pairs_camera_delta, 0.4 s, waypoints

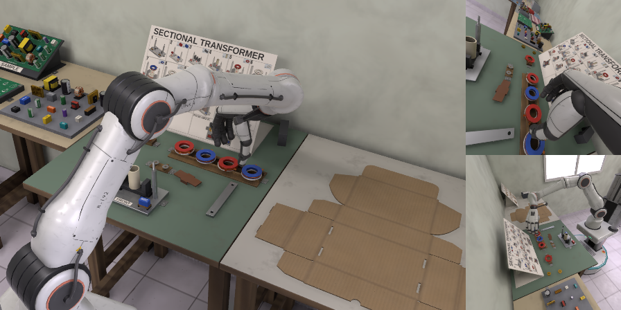R -8 -17 1438, -11 77 63, -60 -55 58, 78, tips 21 13 177, 30 112 178, 6 113 178, -17 113 172, -39 114 155. Base. Camera 899, 5 -81 -58

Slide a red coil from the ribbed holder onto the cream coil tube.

position x=-50 y=-19 z=+17 rotation rx=-1.1 ry=+9.4 rz=+5.7 grip=-8 thumb thumb_x=+0 thumb_y=+7 thumb_z=+0 index index_x=+0 index_y=-3 index_z=+0 middle middle_x=+0 middle_y=-3 middle_z=+0 ring ring_x=+0 ring_y=-2 ring_z=+0 little little_x=+0 little_y=-1 little_z=+0 | base forward=+0 left=+0 turn_left=+0.0
